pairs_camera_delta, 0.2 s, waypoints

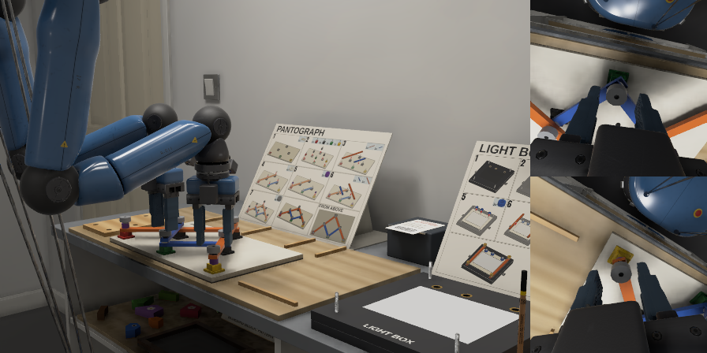R -100 122 1280, 1 99 16, -99 -1 16, 45. L -220 101 1420, 2 99 16, -66 -11 74, 45. Base. Camera 1248, -1 -99 -16

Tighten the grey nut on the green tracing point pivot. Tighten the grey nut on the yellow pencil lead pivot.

R: position x=+21 y=-14 z=-22 rotation rx=+0.4 ry=-8.9 rz=-2.8 | L: position x=-20 y=-15 z=+20 rotation rx=-0.4 ry=-10.0 rz=-2.9 | base forward=+0 left=+0 turn_left=+0.0
